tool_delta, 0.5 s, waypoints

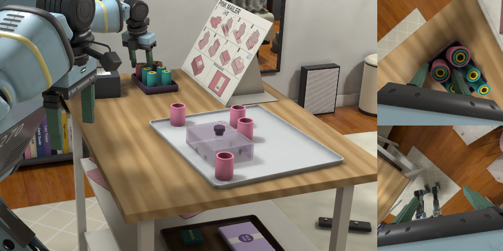R -188 410 960, 0 100 0, -28 0 -96, 110. L -151 635 2064, 9 99 14, 87 -1 -50, 56. Base. Camera 698, 1 38 92, 100 -2 0

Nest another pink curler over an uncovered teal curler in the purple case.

R500500500 L484557454501498496504 B500500500
